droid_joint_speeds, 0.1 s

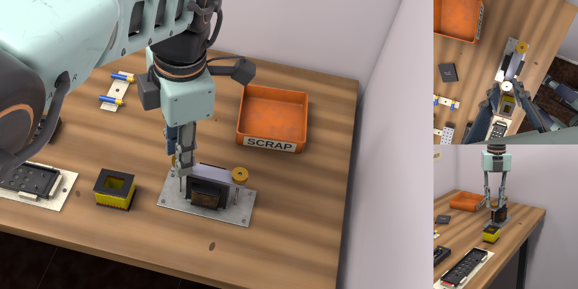R joints 35 31 34 96 -19 59 -130, 529 -82 103, 0 0 -100, -70 -72 0, 31. Torso joints 265. Camera 117 -292 727, 57 21 -79, 41 -91 6

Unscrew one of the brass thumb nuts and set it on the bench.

[-0.16, -0.08, -0.24, 0.03, 0.17, -0.05, 0.90, 0.72, 0.000]
